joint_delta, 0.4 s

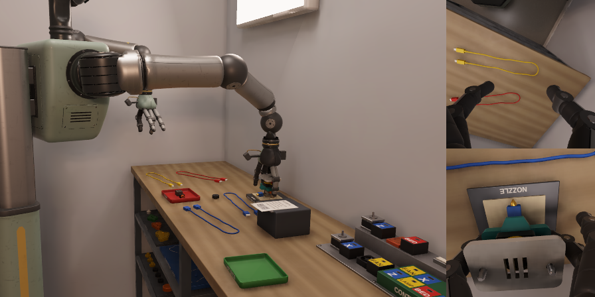R joints 95 23 -122 57 -66 20 62, 672 -261 49, 1 2 -100, 42 91 2, 72, tips 0 -50 145, 23 77 145, 0 40 146, -23 78 145. L joints 127 50 -124 110 -77 20 56, 501 301 211, 0 0 -100, -1 100 0, 70, tips 0 44 145, 23 -102 129, 0 -43 147, -23 -103 129. Torso joints 770. Base. Camera -401 -1272 431, 64 75 -16, 76 -64 2

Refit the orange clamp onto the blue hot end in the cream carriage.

R504501502504496501500485t500513499i500501500m500484498r500501500 L500501500501500500500501t500500500i500500500m500500500r500500500 B500500500
